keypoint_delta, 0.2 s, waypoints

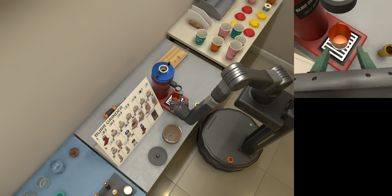R 240 1330 689, 7 77 64, 100 -8 0, 59. Base. Camera 1450, 3 88 47, 100 -3 0

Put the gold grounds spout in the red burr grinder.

R528483505510534445493516482 B500499500
